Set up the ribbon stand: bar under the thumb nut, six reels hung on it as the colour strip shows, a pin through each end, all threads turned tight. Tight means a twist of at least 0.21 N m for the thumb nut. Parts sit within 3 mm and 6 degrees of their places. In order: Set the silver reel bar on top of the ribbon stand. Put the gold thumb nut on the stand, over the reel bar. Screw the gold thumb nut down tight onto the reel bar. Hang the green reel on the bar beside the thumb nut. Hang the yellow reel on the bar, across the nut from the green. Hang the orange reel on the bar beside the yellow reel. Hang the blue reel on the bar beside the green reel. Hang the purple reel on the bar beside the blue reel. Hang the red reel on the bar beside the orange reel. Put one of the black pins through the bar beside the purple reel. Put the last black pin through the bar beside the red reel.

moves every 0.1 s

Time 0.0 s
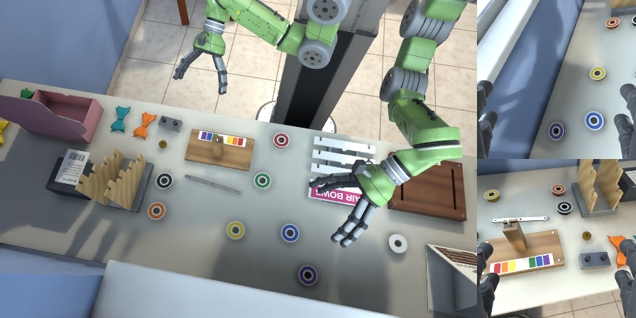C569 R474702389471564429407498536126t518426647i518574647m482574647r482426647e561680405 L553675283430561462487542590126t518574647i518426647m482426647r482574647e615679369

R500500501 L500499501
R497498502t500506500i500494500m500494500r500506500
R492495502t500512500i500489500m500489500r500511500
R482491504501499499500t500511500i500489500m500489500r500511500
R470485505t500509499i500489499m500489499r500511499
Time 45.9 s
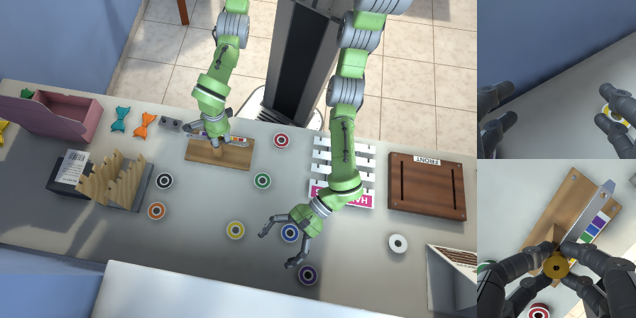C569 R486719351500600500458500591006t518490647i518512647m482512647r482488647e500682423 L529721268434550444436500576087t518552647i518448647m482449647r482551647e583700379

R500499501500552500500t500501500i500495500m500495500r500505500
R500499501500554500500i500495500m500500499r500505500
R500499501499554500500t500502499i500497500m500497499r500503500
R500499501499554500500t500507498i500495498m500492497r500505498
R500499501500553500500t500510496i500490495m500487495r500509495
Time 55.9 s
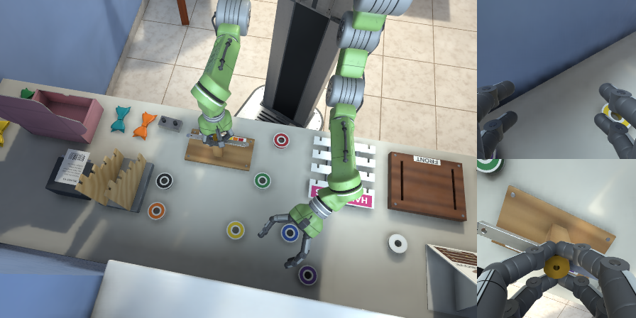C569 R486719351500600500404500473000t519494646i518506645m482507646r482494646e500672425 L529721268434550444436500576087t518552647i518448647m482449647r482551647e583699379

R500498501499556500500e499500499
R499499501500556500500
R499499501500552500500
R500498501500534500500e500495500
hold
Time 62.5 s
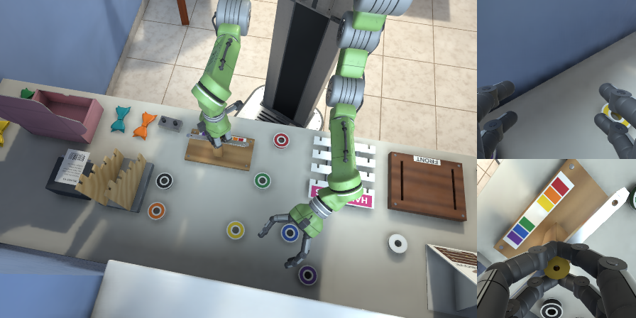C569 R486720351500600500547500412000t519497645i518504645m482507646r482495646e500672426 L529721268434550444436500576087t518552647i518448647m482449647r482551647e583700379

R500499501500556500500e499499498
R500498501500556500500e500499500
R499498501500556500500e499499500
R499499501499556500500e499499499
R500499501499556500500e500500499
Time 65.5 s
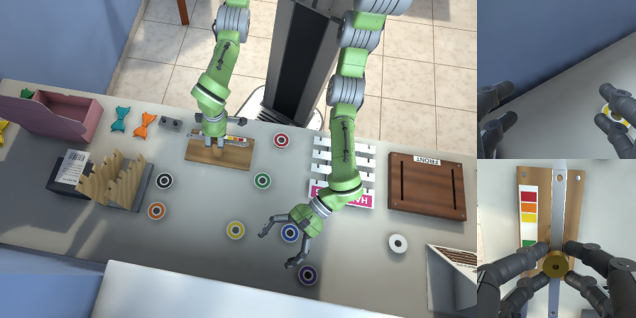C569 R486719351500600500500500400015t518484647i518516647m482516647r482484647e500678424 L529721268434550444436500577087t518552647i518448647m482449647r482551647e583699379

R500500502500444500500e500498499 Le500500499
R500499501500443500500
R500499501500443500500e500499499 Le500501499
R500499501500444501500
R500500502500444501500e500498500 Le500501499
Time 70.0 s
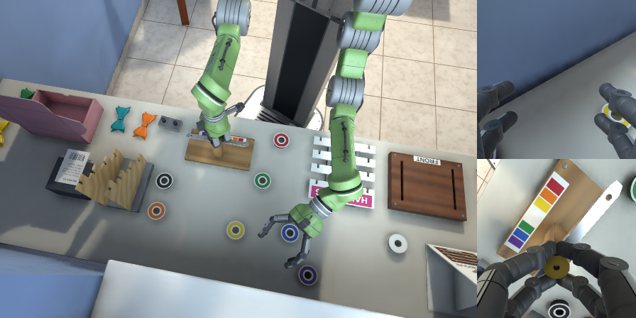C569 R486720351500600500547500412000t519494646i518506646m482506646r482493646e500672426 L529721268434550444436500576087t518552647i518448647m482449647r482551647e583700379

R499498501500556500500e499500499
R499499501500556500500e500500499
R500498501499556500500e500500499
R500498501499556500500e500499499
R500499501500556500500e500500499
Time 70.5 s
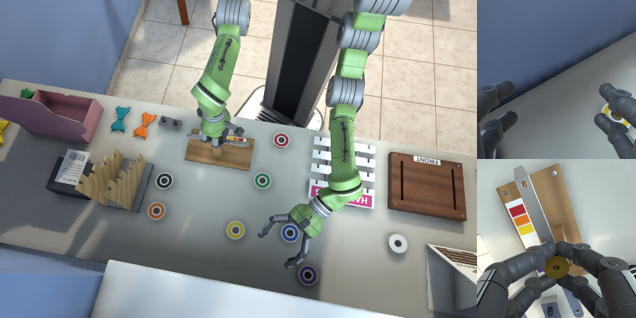C569 R486720351500600500452500413000t519494646i518506646m482506646r482493646e500672426 L529721268434550444436500576087t518552647i518448647m482449647r482551647e583700379

R500498501500555500500e499499499
R500498501500555500500e499500499
R500499501499556500500e500499500
R500498501499556500500e500500500
R500498501500556500500
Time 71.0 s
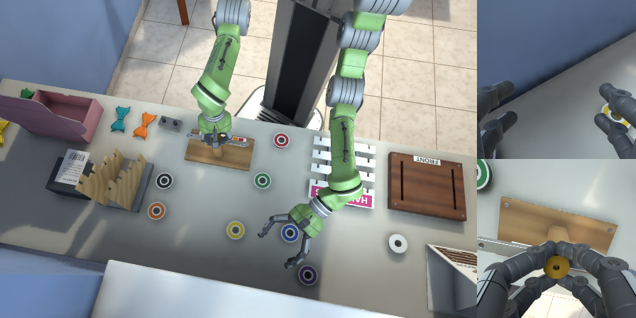C569 R486720351500600500400500503000t519494646i518506646m482506646r482493646e500672426 L529721268434550444436500577087t518552647i518448647m482449647r482551647e583700379

R500499501500556500500e500496500
R500498501500552500500e500498500
R500498501500533500500
R500499501500513500500
hold
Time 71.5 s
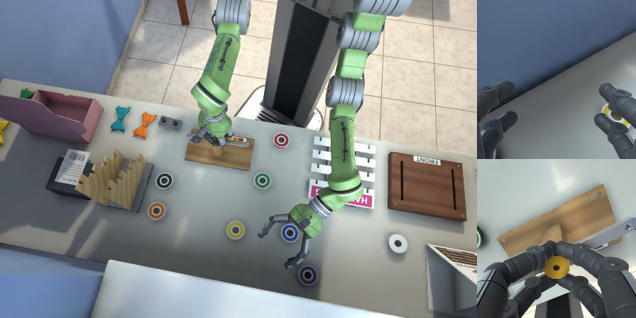C569 R486720351500600500419500559000t519494646i518506646m482506646r482493646e500671426 L529721268434550444436500576087t518552647i518448647m482449647r482551647e583700379

hold
hold
hold
R500498501500497500500t499506497i500491496m500490496r500508496
R500498501500491500500t499496499i500502499m500501499r500498499
R500498502500472500500t499485500i500514500m500514500r500486500
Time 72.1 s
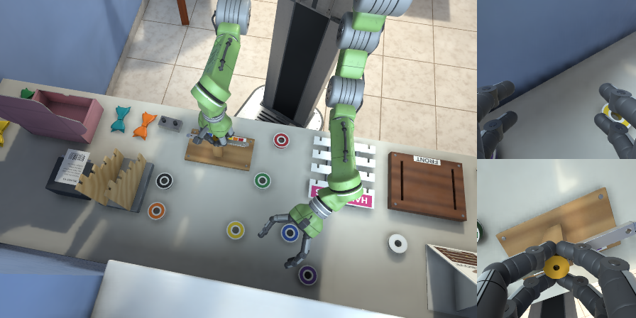C569 R486720351500600500416500554000t519493646i518507646m482507646r482492646e500671426 L529721268434550444436500576087t518552647i518448647m482449647r482551647e583700379

R500498503500454500500t500481501i500518501m500518501r500483501
R500499503500444500500t500483501i500518501m500520501r500484501
R499501502500441500500t500492500i500510501m500511501r500491501
R499500501500441500500t500498500i500504500m500504500r500497500
R499500501500441500500t500501500
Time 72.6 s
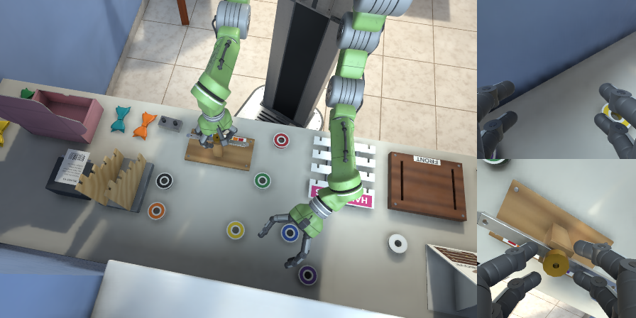C569 R486719351500600500411500454036t518474647i518526647m482526647r482475647e500675425 L529721268434550444436500576087t518552647i518448647m482449647r482551647e583700379

R499500501500442500500i500499500m500499500
R499500501500442500500
R497499501500441500500e498503497
R496499500500441500500
R496499499500441500500e498500495
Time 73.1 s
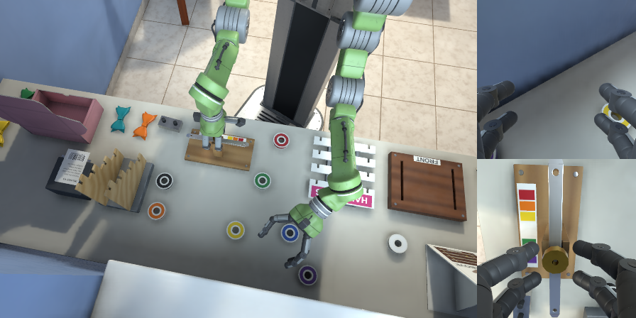C569 R485719351500600500486500401034t518475647i518525647m482525647r482475646e499678424 L529721268434550444436500576087t518552647i518448647m482449647r482551647e583700379

R497500498500441500500e498499495
R498499496500442500500e498497494
R499500495500442500500e499499493
R501500494500441501500e500499493
R504500494500441501500e501500493
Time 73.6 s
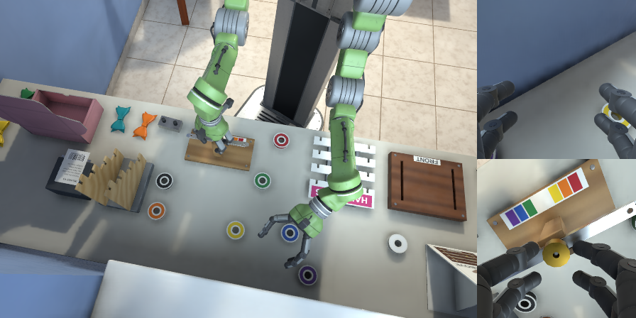C569 R484720348500600500585500448034t518475647i518525647m482525647r482475646e499678421 L529721268434550444436500576087t518552647i518448647m482449647r482551647e583700379

R506499494500441500500 Le500497499
R508499496500441500500e502502494
R509499499500441500500e503501499
R509500504500441500500e503501502
R508499506500442500500e503502504
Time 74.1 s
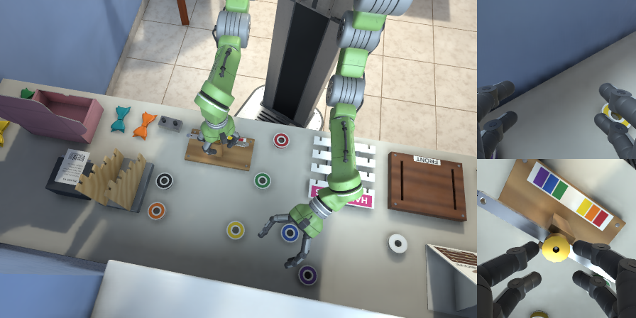C569 R489720347500600500587500549034t518475647i518525647m482525647r482475646e500678420 L529722268434550444436500577087t518552647i518448647m482449647r482551647e583699379

R507499507500442500500e503501505
R506499509500441500500e503499508 Le500500499
R505500510500441500500e502500508
R502499511500441500500e501499509 Le500502499
R500499511500443500500e500502508
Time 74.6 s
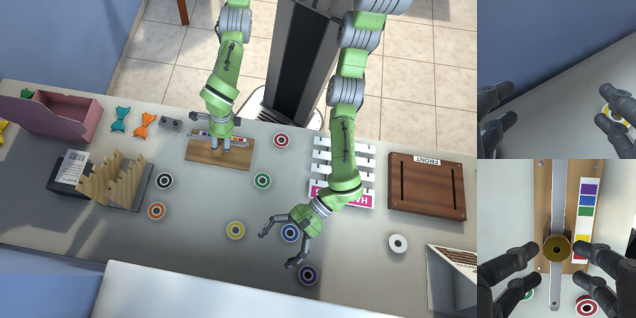C569 R491719351500600500501500600034t518475647i518525647m482525647r482475646e501678424 L529721268434550444436500576087t518552647i518448647m482449647r482551647e583699379

R498500509500453500500
R498500506500466500500
R498499504500482500500
hold
R500500502500499500500
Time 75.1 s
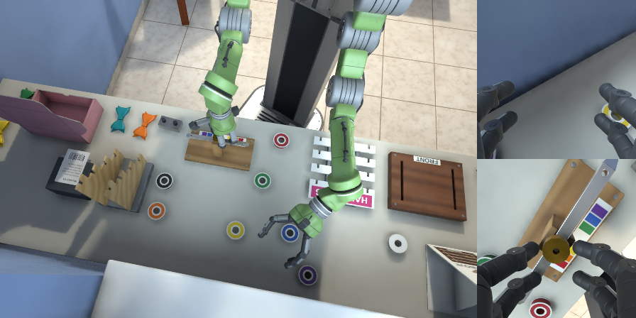C569 R490720353500600500460500592034t518475647i518525647m482525647r482475646e501680426 L529721268434550444436500576087t518552647i518448647m482449647r482551647e583700379

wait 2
Rt500503500i500497500m500497500r500502500
R499499501500501500500t500509500i500491500m500491500r500508500
R499499501500502500500t500511500i500489500m500488500r500512500
R500499501500503500500t500503499i500495499m500495499r500504499
R501500500500506500500t500510495i500485493m500487494r500513494
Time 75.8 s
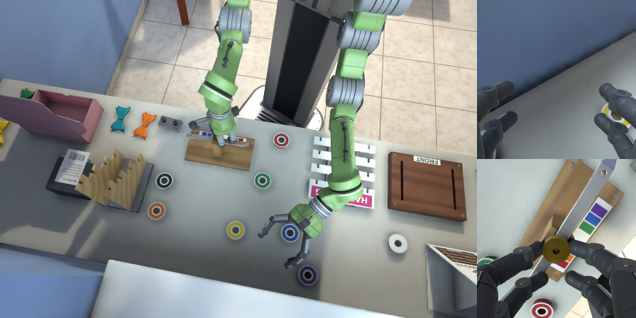C569 R490719353500600500462500593023t518480648i518520648m482516647r482484646e501680426 L529721268434550444436500576087t518552647i518448647m482449647r482551647e583700379

R501500500500511500500t500518491i500473486m500478488r500521489
R501499498500519500500t500522490i500469484m500475486r500525487
R501499497500526500500m500483491r500517492
R501498495499536500500t500523490i500468484m500484492r500516492
R501498494499543500500
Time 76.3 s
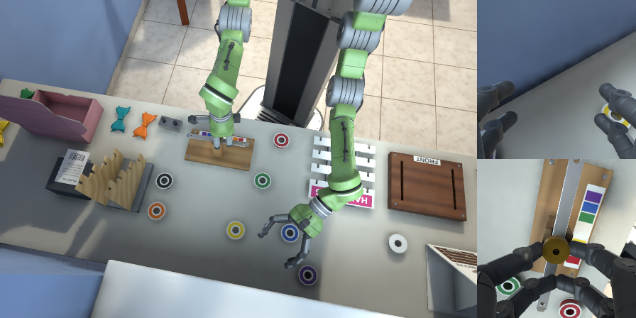C569 R491720351500600500501500600021t518482646i518518646m482505641r482494641e501678425 L529721268434550444436500576087t518552647i518448647m482449647r482551647e583700379

R499498494499546500500r500516492
R498499494500547500500
R497499494500548500500
R495498495499548500500
R495498496499547500500
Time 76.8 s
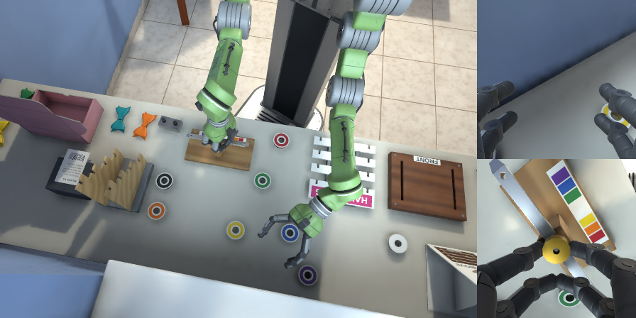C569 R489720348500600500576500566021t518482646i518519646m482505641r482494641e501672423 L529721268434550444436500576087t518552647i518448647m482449647r482551647e583700379

R494498497500547500500
R493499498500548500500
R492498499499548500500e497494498
R492498500499547500500e497500498
R492498502500547500500e497502499 Le500498499
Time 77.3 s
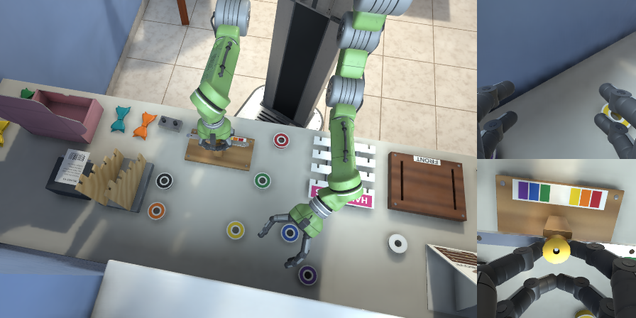C569 R485720347500600500599500486021t518482646i518519646m482505641r482494641e499669422 L529721268434550444436500576087t518552647i518448647m482449647r482551647e583700379

R492498503500548500500e497502500
R493499504500548500500e497501501
R493498505500547500500e498501502
R494498506500547500500e498503504
R495498507500548500500e499506504 Le500500499
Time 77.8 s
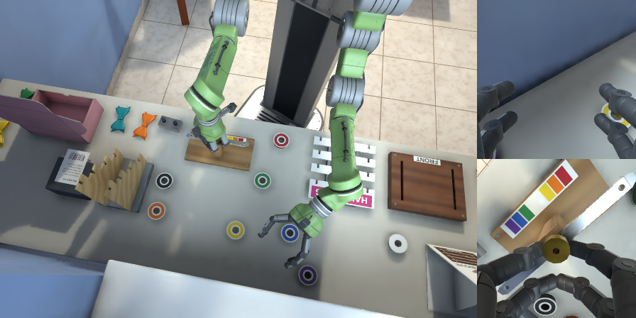C569 R482720349500600500555500416021t518482646i518519646m482505641r482494641e498670423 L529721268434550444436500576087t518552647i518448647m482449647r482551647e583700379

R496498508500548500500e499504506
R497498508500548500500e500503507
R498498509500548500500e500505506 Le500499499
R500498509500548500500e501506506
R501499509500547500500e501506505 Le500499499
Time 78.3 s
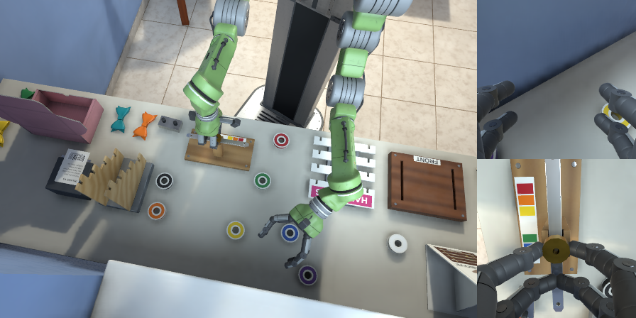C569 R482720352500600500473500404021t518482646i518518646m482505641r482494641e499672426 L529721268434550444436500577087t518552647i518448647m482449647r482551647e583699379

R502499508500547500500e502503507
R503498508500547500500e502502506
R504498507500545500500e502504504 Le500499499
R504499505500541500500e502504504
R504499504500537500500e502504502 Le500498499
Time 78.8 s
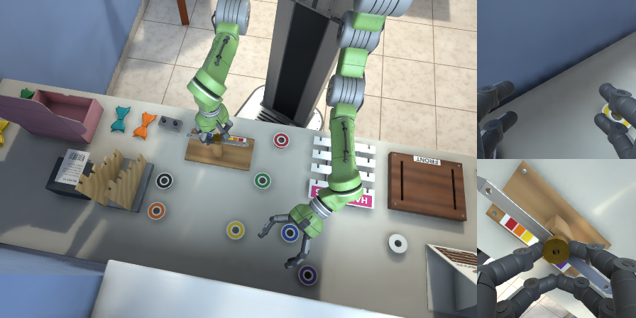C569 R484720355500600500412500452021t517481646i518518646m482505641r482494641e500674429 L529721268434550444436500577087t518552647i518448647m482449647r482551647e583699379

R504498504500534500500e502501502
R504499504500531500500e501499501 Le500501499
R503499504500527500500e501501501 Le500501499
R502499503500517500500e501502500
hold
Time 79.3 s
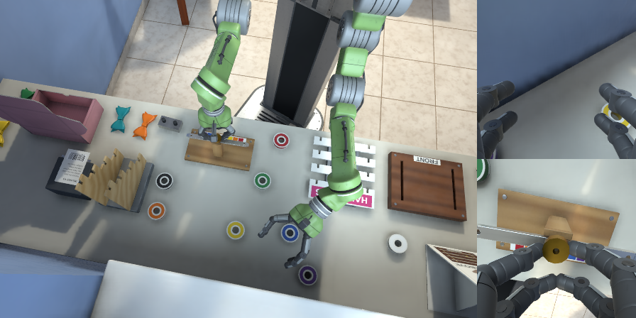C569 R486720356500600500400500498021t517482646i518518646m482505641r482494641e500675429 L529721268434550444436500577087t518552647i518448647m482449647r482551647e583699379

hold
Ri499468484
Rt501518493i499475490m500487494r500512494
Rt500506498i500491497m500496498r500504498
Rt500499500i500501500m500501500r500499500
Rt500499500i500501500m500501500r500499500
R500499502500500500500t500499500i500502500m500502500r500499500
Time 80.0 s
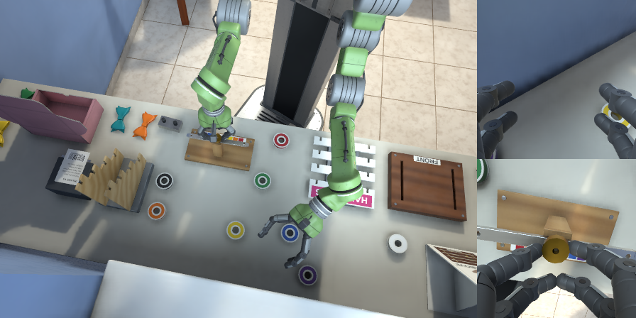C569 R486720356500600500400500500025t517479647i518520647m482507642r482493642e500675429 L529721268434550444436500576087t518552647i518448647m482449647r482551647e583699379

R500499501500499500500t500498500i500502500m500502500r500498500
R499500501500496500500t501495500i500505500m500508501r500492501
R497500501499486500500t501495500m500512503r500488503
R496500501499476500500t501497500i500503500m500513504r500487504
R496499501500471500500t501500500m500510503r500490503
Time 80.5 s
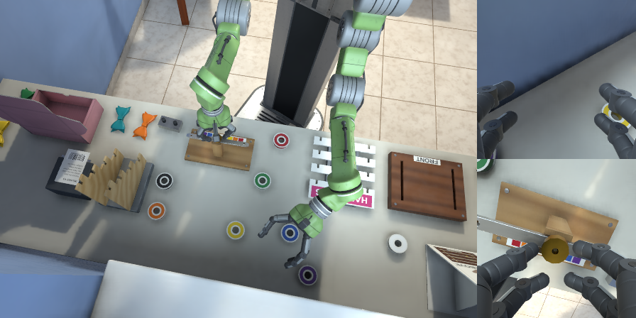C569 R485720356500600500401500486034t517474647i518525647m482515644r482484644e500676429 L529721268434550444436500576087t518552647i518448647m482449647r482551647e583699379

R496499500500469500500m500507502r500494502
R496499499500469500500r500496501
R496499498500472500500
R497499499500482500500
Rm500501500
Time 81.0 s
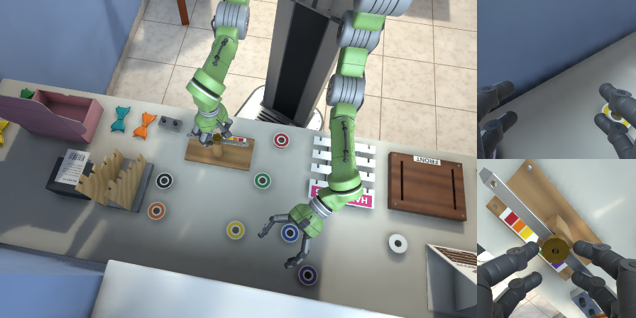C569 R483720355500600500421500438034t518475647i518525647m482524646r482476646e499678427 L529721268434550444436500576087t518552647i518448647m482449647r482551647e583699379

hold
hold
Rt500506500i500494500m500495500r500505500
Rt500512500i500489500m500489500r500511500
Rt500503499i500495499m500496499r500504499
R500500501500501500500t500512495i500482493m500483493r500518493
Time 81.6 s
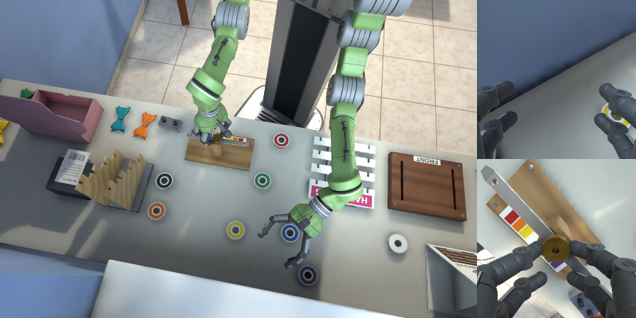C569 R483720355500600500423500437024t518480648i518520647m482519647r482481647e499678427 L529721268434550444436500576087t518552647i518448647m482449647r482551647e583699379

R500500501500502500500t500524487i500467482m500470483r500530483
R501499501500503500500t500532482i500458473m500462475r500538475
R501499502499506500500t500531483i500459475m500473483r500527483
R501499502499508500500t500532483i500457474m500473483r500527483
R501498502500511500500
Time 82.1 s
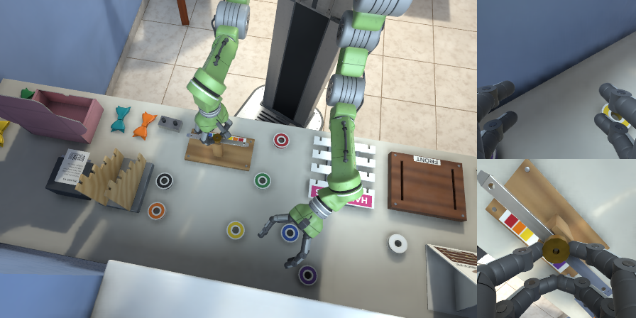C569 R484720355500600500419500442020t518482645i518518645m482505640r482495640e499678428 L529721268434550444436500577087t518552647i518448647m482449647r482551647e583699379

R502498502500513500500i500457473
R502498503500515500500
R502499503500515500500
R502499503500515500500
R502499502499515500500
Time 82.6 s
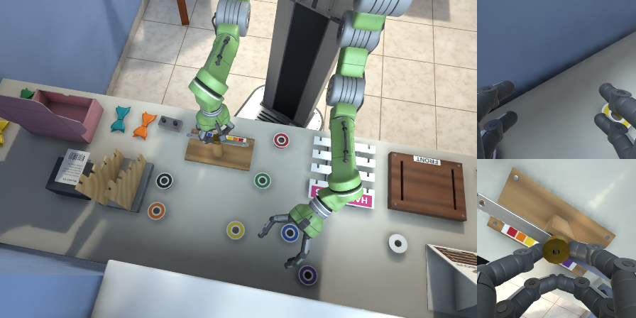C569 R485720355500600500407500464020t517482645i518518646m482505640r482495641e500676429 L529721268434550444436500576087t518552647i518448647m482449647r482551647e583699379

R502499502499515500500
R502498502500514500500
R501499502500510500500
hold
hold
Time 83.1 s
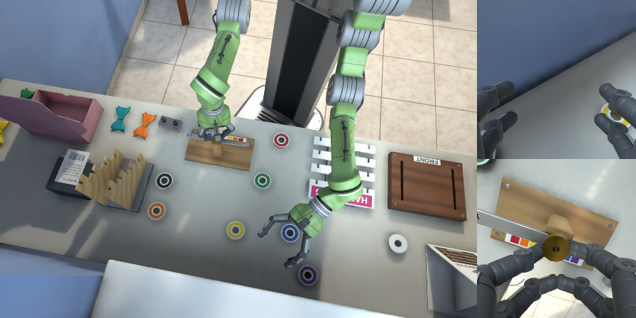C569 R485720356500600500402500481019t517483645i518518645m482505640r482495641e500675430 L529721269434550444436500577087t518552647i518448647m482449647r482551647e583699379

Rt502531484i499457473m500473482r500527482
Rt502524489i499465482m500478487r500521487
R500498499t501509497i500487496m500492497r500508497
Rt499500500i500500501m500500501r500500501
R500498499t500499500i500501500m500501500r500499500
Rt500499499i500502499m500501499r500499499
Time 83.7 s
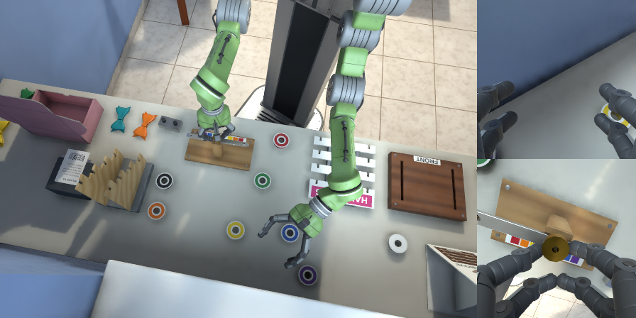C569 R485720356500600500402500482025t516479646i518520647m482507642r482493642e500674430 L529721268434550444436500576087t518552647i518448647m482449647r482551647e583699379

Rt501499499i500502499m500501499r500499499
Rt501496500i500505500m500508501r500492501
Rt501488500i500511500m500518503r500481503
Rm500520504r500480504
Rt501494501i500506501m500516504r500484504
